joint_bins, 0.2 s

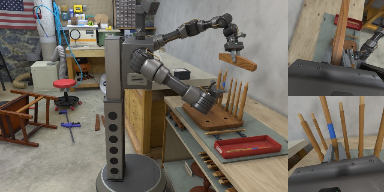R joints 63 20 -107 101 47 -41 -129, 620 29 190, 84 54 -4, 54 -84 0, 15. L joints 113 7 -94 52 -70 33 -108, 671 7 407, 14 -54 -83, -97 -25 0, 24. Torso joints 710. Base. Camera 110 -1376 680, -2 93 -36, 100 3 2

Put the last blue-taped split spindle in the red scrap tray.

140 153 125 155 102 111 146 1 128 128 128 128 128 128 128 0 128 128 128 128
